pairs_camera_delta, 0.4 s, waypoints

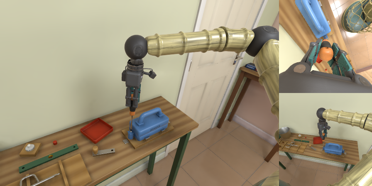R -29 32 712, -8 85 52, -18 50 -85, 33. Base. Camera 1514, 7 -84 -53

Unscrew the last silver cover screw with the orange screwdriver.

position x=+1 y=-11 z=-6 rotation rx=+0.0 ry=-0.5 rz=-0.3 grip=-33 | base forward=+0 left=+0 turn_left=+0.0
